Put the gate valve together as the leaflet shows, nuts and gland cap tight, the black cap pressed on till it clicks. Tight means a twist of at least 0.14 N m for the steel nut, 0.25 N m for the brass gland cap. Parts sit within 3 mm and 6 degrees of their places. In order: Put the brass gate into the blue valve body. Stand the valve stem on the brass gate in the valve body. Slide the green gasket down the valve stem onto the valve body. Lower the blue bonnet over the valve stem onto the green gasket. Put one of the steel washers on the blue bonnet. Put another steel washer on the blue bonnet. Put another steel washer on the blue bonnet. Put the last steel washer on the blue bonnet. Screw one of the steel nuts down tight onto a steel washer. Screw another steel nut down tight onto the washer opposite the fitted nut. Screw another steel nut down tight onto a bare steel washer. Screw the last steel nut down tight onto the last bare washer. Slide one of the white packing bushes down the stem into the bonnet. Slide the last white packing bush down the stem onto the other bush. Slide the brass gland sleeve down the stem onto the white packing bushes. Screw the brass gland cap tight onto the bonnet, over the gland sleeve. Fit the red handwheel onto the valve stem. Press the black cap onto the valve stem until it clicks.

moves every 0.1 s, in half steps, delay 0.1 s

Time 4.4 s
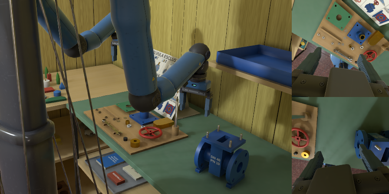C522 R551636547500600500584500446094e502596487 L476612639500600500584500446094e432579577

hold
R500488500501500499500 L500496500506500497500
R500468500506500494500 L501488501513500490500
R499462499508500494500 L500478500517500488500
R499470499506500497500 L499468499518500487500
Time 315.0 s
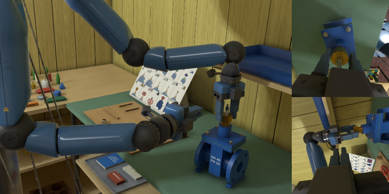C522 R543605483569500572500600500007e424598431 L573626513500600500413500450048e494572528

L500500500500388500500
L500498500500388500500
L500498500500388500500
L500498500500386500500
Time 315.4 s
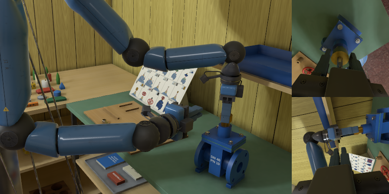C522 R543605483569500572500600500007e424598431 L573626513500600500491500400048e494572528

L500500500500388500500
L500500500500388500500
L500500500500388498500
L500498500500388498500
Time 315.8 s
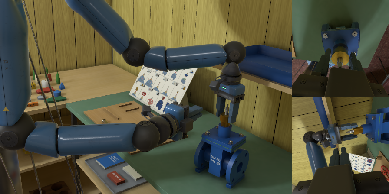C522 R543605483569500572500600500007e424598431 L573626513500600501562501421048e494572528

L498498500498388500500
L498500500498388500500
L500500500500388500500
L500500500500386500500
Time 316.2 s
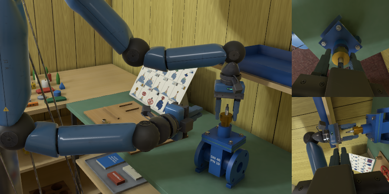C522 R543605483569500572500600500007e424598431 L573626513500600500600500495048e494572528

L500500500500388500490
L500500500500398500500
L500498500500414500500
L500498500500450500500
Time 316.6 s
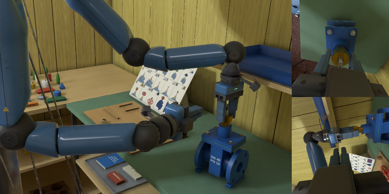C522 R543605483569500572500600500007e424598431 L573626513500600500573500568048e494572528

L500498500500484500500
L498500499500498500494
hold
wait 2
L498500500500546500500
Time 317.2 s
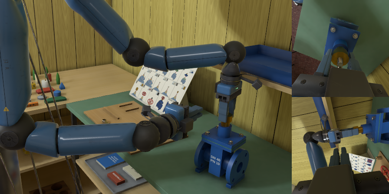C522 R543605483569500572500600500007e424598431 L573626513500600500563500578041e494572528

L498500500500594500500
L498500499500608500500
L498500499500610500500
L498500499500610500500
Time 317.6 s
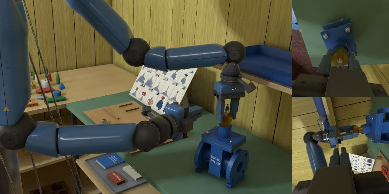C522 R543605483569500572500600500007e424598431 L573626514500600500597500524041e494572528

L498500499500610500500
L498500499500610500500
L498500499500610500500
L498500499500610500500
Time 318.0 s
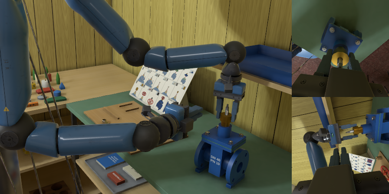C522 R543605483569500572500600500007e424598431 L573626514500600500583500444041e494572528

L496500499500610500500
L496500499500610500500
L496500499500610500500
L496500499500610500500
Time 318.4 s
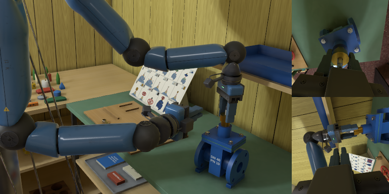C522 R544605483569500572500600500007e424598431 L573626513500600500513500401041e494572528

L496500499500610500500
L496500501500610500500
L496500501500610500500
L496500501500610500500
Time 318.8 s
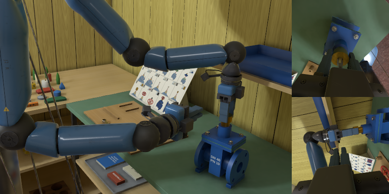C522 R543605483569500572500600500007e424598431 L573626513500600500435500424041e494572528

L496500501500610500500
L496500501500610500500
L496500501500602500510
L496500501500564500507
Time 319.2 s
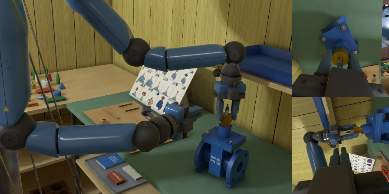C522 R543605483569500572500600500007e424598431 L573626513500600500400500496041e494572528

L498500500500522500500
hold
hold
hold
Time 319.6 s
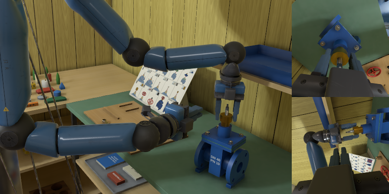C522 R543605483569500572500600500007e424598431 L573626513500600500401500515048e494572528

L500498500500492500500
L500498500500452500500
L500500500500410500500
L498500500500392500500
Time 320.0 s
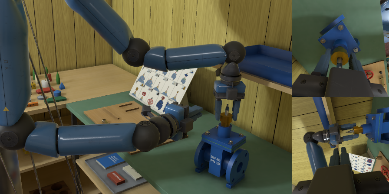C522 R543605483569500572500600500007e424598431 L573626513500600500402500480048e494572528

L498500500500388500500
L500498500500388500500
L500500500500388500500
L500500500500388500500
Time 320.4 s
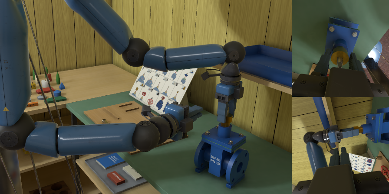C522 R543605483569500572500600500007e424598431 L573626513500600500442500419048e494572528

L500500500500388500500
L500498500500388500500
L500498500500388500500
L500500500500388500500
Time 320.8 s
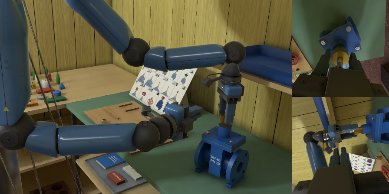C522 R543605483569500572500600500007e424598431 L573626513500600500523500403048e494572528

L500500500500388498500
L500498500500386498500
L498498500498386500500
L498500500498388500500
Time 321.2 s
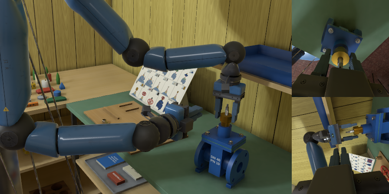C522 R543605483569500572500600500007e424598431 L573626513500600500589500454048e494572528

L500500500500388500500
L500500500500388500500
L500500500500390500489
L500500500500398500500
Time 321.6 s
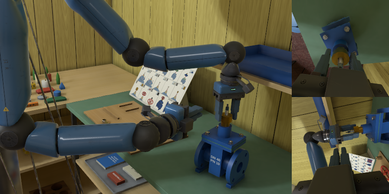C522 R543605483569500572500600500007e424598431 L573626513500600500593500537048e494572528

L500498500500414500500
L500498500500450500500
L498498499500482500500
hold
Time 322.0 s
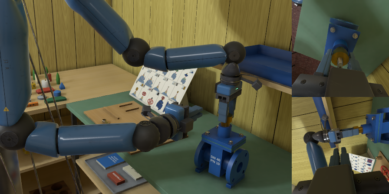C522 R543605483569500572500600500007e424598431 L573626513500600500563500578042e494572528

L498498500500500500494
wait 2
L498498499500548500500
L498498499500594500500
L498498499500610500500
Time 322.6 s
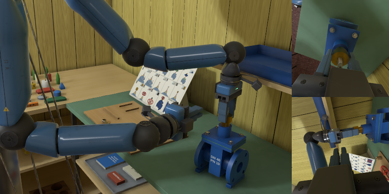C522 R543605483569500572500600500007e424598431 L573626514500600500579500561042e494572528

L498498499500610500500
L498498499500610500500
L498498499500612500500
L498498499500610500500
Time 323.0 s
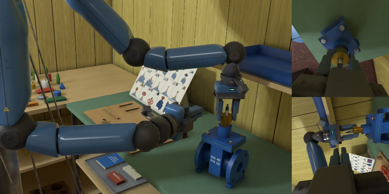C522 R543605483569500572500600500007e424598431 L573626514500600500598500482042e494572528

L498498499500610500500
L498498499500610500500
L496498499500610500500
L496498499500610500500
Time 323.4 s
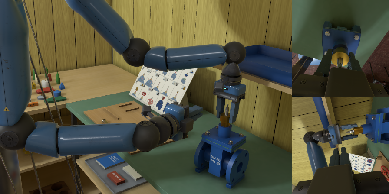C522 R543605483569500572500600500007e424598431 L573627513500600500553500415042e494572528

L496498499500610500500
L496498499500610500500
L496498499500612500500
L496498501500610500500
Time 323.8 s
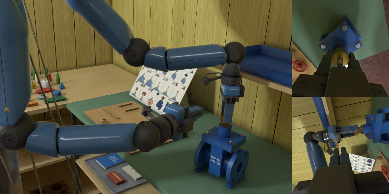C522 R544605483569500572500600500007e424598431 L573627513500600500472500404042e494572528

L496498501500610500500
L496498501500610500500
L496498501500610500500
L496498501500610500500
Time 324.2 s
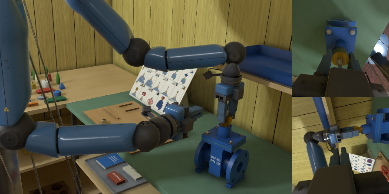C522 R544605483569500572500600500007e424598431 L573627513500600500410500457042e494572528

L496498501500602500510
L498498500500564500507
L498498500500522500500
L498498500500504500500
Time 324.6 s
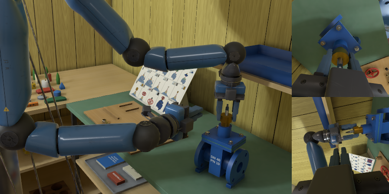C522 R543605483569500572500600500007e424598431 L573627513500600500401500513042e494572528

L498500500500492500500
L500500500500452500500
L500500500500410500500
L500500500500392500500
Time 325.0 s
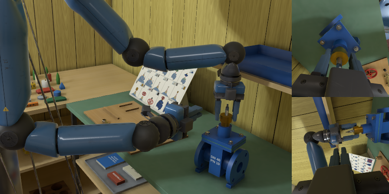C522 R543605483569500572500600500007e424598431 L573627513500600500400500499049e494572528

L500500500500388500500
L500498500500388500500
L498498500500388500500
L498498500500388500500
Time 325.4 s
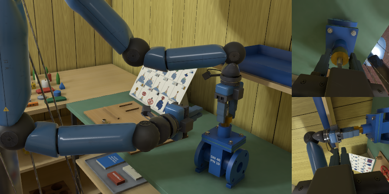C522 R543605483569500572500600500007e424598431 L573627513500600500433500425049e494572528

L500500500500388500500
L500500500500388500500
L500500500500386500500
L500500500500388500500
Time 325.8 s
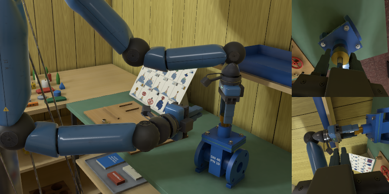C522 R543605483569500572500600500007e424598431 L573627513500600500513500401049e494572528

L500498500500388498500
L500498500500388498500
L498500500500388500500
L500500500498388500500
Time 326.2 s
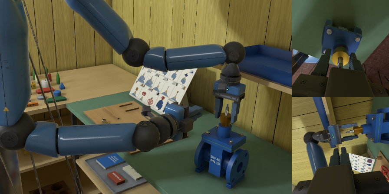C522 R543605483569500572500600500007e424598431 L573627513500600500583500445049e494572528

L500500500500388500500
L500500500500388500500
L500498500500390500489
L500498500500398500500
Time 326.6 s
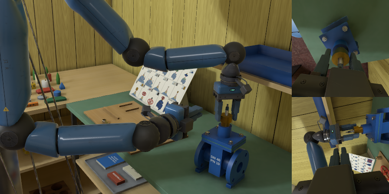C522 R543605483569500572500600500007e424598431 L573627513500600500596500527049e494572528

L498498500500414500500
L498500500500448500500
L500500500
hold
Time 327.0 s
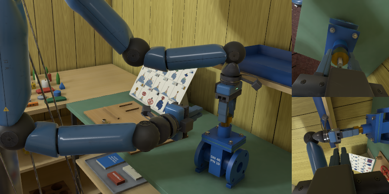C522 R543605483569500572500600500007e424598431 L573626514500600500562500578041e494572528

hold
L500500498500500500494
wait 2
L500500498500548500500
L500500498500594500500
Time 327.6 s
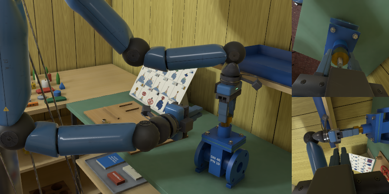C522 R543605483569500572500600500007e424598431 L573626514500600500566500575041e494572528

L498502499500608500500
L498502499500610500500
L498502499500612500500
L498502499500612500500
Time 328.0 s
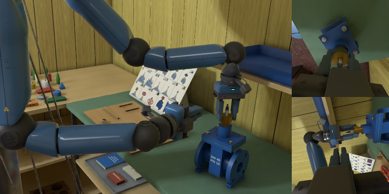C522 R543605483569500572500600500007e424598431 L573627514500600500600500503041e494572528

L498502499500610500500
L498502499500610500500
L498502499500612500500
L496502499500612500500
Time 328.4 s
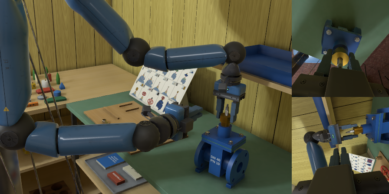C522 R543605483569500572500600500007e424598431 L573627514500600500562500421041e495572528

L496502499500612500500
L496502499500612500500
L496502499500612500500
L496502499500610500500
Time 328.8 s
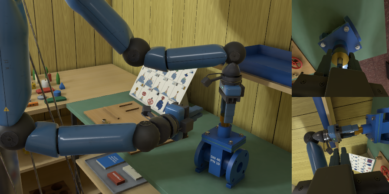C522 R543605483569500572500600500007e424598431 L573627513500600500493500400041e494572528

L496502499500612500500
L496502501500612500500
L496502501502610500500
L496502501502610500500
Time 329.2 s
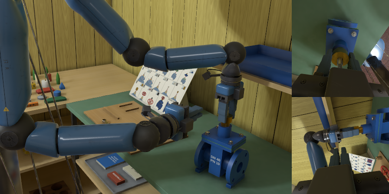C522 R543605483569500572500600500007e424598431 L573627513500600500421500439041e494572528

L496502501502612500500
L496500501502604500510
L497500503502564500507
L497500503500524500500
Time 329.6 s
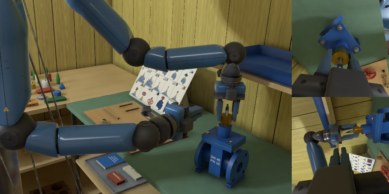C522 R543605483569500572500600500007e424598431 L573627513500600500401500511041e494572528

hold
hold
L500500500
L500500500500492500500
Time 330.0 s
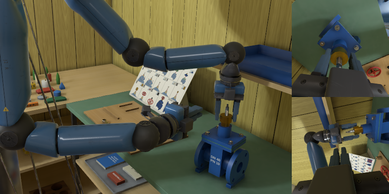C522 R543605483569500572500600500007e424598431 L572627513500600500401500515048e494572528

L502500500500452500500
L500500500500410500500
L500498500500392500500
L500498500500388500500
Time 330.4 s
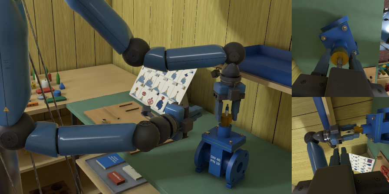C522 R543605483569500572500600500007e424598431 L573627513500600500408500460048e494572528

L500500500500388500500
L498500500500388500500
L498500500500386500500
L500500500500386500500
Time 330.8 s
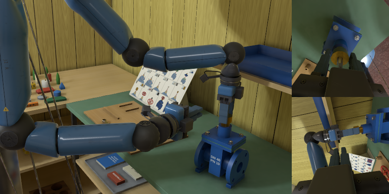C522 R543605483569500572500600500007e424598431 L573627513500600500460500408048e494573528

L500500500500388500500
L500498500500388500500
L500498500500388500500
L500500500500388500500
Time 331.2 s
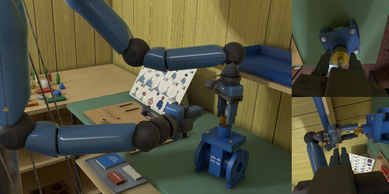C522 R543605483569500572500600500007e424598431 L573627513500600500544500410048e494572528

L500500500500388500500
L500498500500388500500
L500498500500388500500
L498500500500388498500
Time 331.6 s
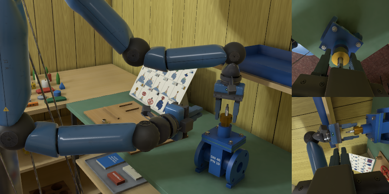C522 R543605483569500572500600500007e424598431 L573627513500600501597501474048e494572528

L498500500500388498500
L500500500500390500489
L500500500498398500500
L500500500500414500500
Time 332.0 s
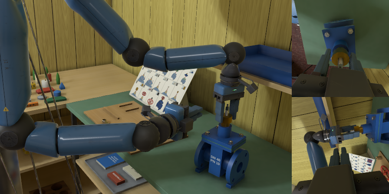C522 R543605483569500572500600500007e424598431 L573627513500600500584500555048e494572528

L500500500500450500500
L500498498500484500500
hold
L500498498500500500495
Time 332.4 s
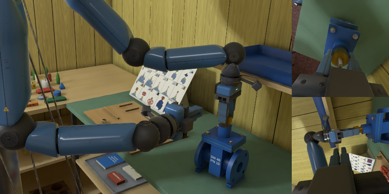C522 R543605483569500572500600500007e424598431 L573627514500600500562500578041e494572528

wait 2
L500498498500546500500
L500498498500592500500
L498498499500608500500
L498498499500610500500
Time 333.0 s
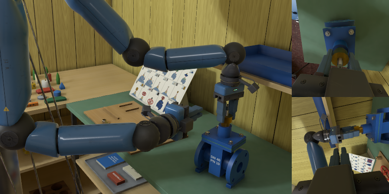C522 R543605483569500572500600500007e424598431 L573627514500600500590500544040e494572528

L498498499500612500500
L498498499500612500500
L498498499500612500500
L498498499500610500500
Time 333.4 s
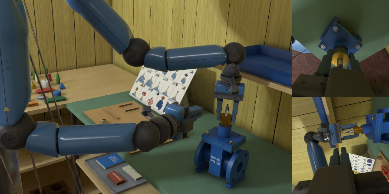C522 R544605483569500572500600500007e424598431 L573627514500600500588500453040e494572528

L498498499500610500500
L496498499500610500500
L496498499500612500500
L496498499500612500500
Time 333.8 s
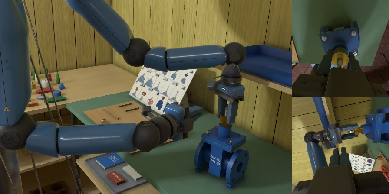C522 R544605483569500572500600500007e424598431 L573627513500600500534500406040e494572528

L496498499500610500500
L496498499500610500500
L496498499500612500500
L496498501500612500500
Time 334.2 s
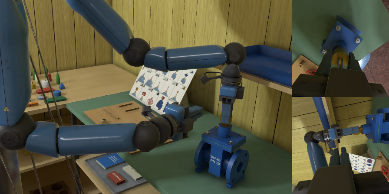C522 R544605483569500572500600500007e424598431 L573627513500600500453500412040e494572528

L496498501500610500500
L496498501500610500500
L496498501500612500500
L496498501500604500510
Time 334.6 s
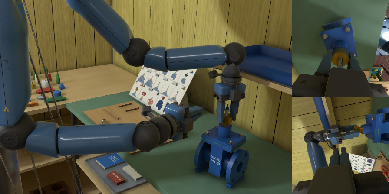C522 R543605483569500572500600500007e424598431 L573627513500600500403500476040e494572528

L497498503500564500508
L499498502500522500500
L498498500
L498498500500494500500
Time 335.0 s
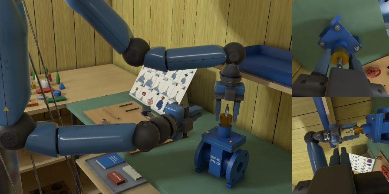C522 R543605483569500572500600500007e424598431 L573627513500600500401500515048e494572528

L500500500500460500500
L500500500500424500500
L500500500500408500500
L500500500500408500487
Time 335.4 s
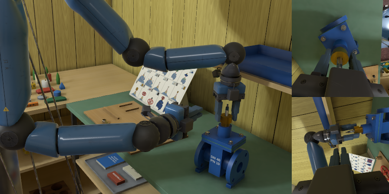C522 R543605483569500572500600500007e424598431 L573627513500600500403500477048e494572528

L500500500500410500500
L498498500500418500500
L498498500500450500500
L498500499500482500500
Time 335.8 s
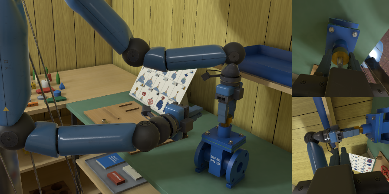C522 R543605483569500572500600500007e424598431 L573627514500600500435500424041e494572528

hold
L498500499500500500492
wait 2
L498500500500528500500
L498500500500556500500
